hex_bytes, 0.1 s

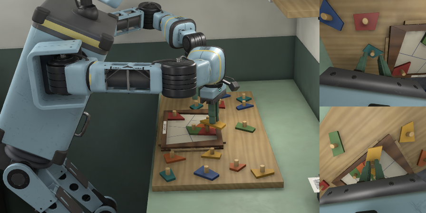R 143 706 1653, 0 100 0, -48 0 -88, 13. L 102 723 1941, 1 100 -1, -31 -1 -95, 31. Base. Camera 799, -2 37 93, 100 6 0

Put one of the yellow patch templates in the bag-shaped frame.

6C585A7FF7F97FA99FF11800800800800800800B8E800800800
